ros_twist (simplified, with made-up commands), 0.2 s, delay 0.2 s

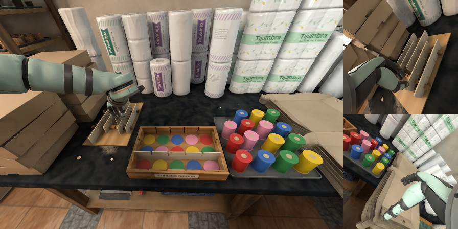R 350 -438 207, -1 0 -100, 100 0 -1, 81, tips 13 -10 103, 18 89 104, 3 90 105. L 539 355 93, 1 1 -100, -25 -97 -1, 12, tips 12 -28 104, 18 -52 105, 4 -52 106. Base. Head 14 29. Camera 193 21 450, 73 21 -65, 24 -97 -5

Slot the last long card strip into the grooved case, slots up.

right_twist: {linear: {x: 0.000, y: 0.002, z: 0.001}, angular: {x: 0.00, y: 0.00, z: 0.00}}
right_gripper: {position: 0.081}
right_thumb: {thumb_x: 0.000, thumb_y: 0.000, thumb_z: 0.000}
right_index: {index_x: 0.000, index_y: 0.000, index_z: 0.000}
right_middle: {middle_x: 0.000, middle_y: 0.000, middle_z: 0.000}
left_twist: {linear: {x: 0.067, y: 0.187, z: -0.002}, angular: {x: -0.03, y: 0.01, z: 0.73}}
left_gripper: {position: 0.011}
left_thumb: {thumb_x: 0.000, thumb_y: 0.000, thumb_z: 0.000}
left_index: {index_x: 0.000, index_y: 0.000, index_z: 0.000}
left_middle: {middle_x: 0.000, middle_y: 0.000, middle_z: 0.000}
cmd_vel: {linear: {x: 0.000, y: 0.000}, angular: {z: 0.00}}
head: {pan: 0.00, tilt: 0.00}
